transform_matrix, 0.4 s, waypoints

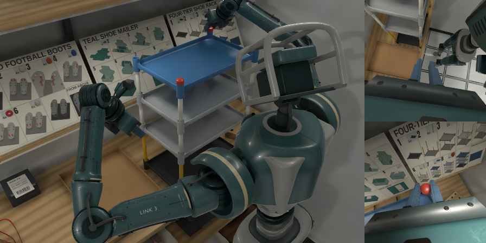R 635 -333 587, 68 -12 -72, -18 -98 0, 25. L 329 267 515, 4 -55 -83, -100 0 -5, 18. Base. Camera -338 674 1127, 60 -52 -60, -66 -75 -1
right matrix: 0.709 -0.180 0.682 0.635 -0.132 -0.984 -0.123 -0.333 0.693 -0.003 -0.721 0.587; gripper: 0.025
left matrix: -0.026 -0.999 0.039 0.329 -0.834 0.000 -0.551 0.267 0.551 -0.047 -0.833 0.515; gripper: 0.018
base: 0.000 0.000 0.000

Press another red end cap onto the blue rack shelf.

right matrix: 0.721 -0.182 0.669 0.638 -0.134 -0.983 -0.123 -0.335 0.680 -0.002 -0.733 0.586; gripper: 0.000
left matrix: -0.025 -0.999 0.037 0.331 -0.835 0.000 -0.550 0.267 0.550 -0.045 -0.834 0.515
